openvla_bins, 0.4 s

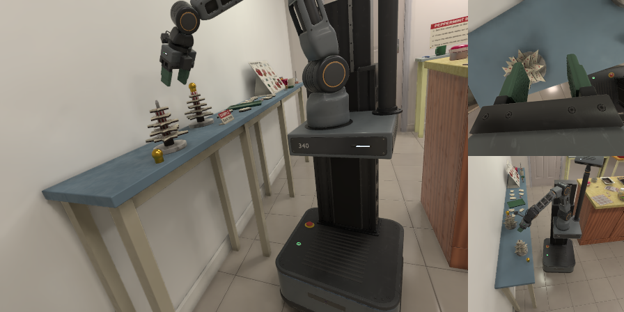R -198 -254 768, -32 73 60, 63 -31 71, 56. Base. Camera 1042, -20 -93 -32

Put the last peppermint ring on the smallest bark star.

158 114 198 136 159 129 151 128 128 128
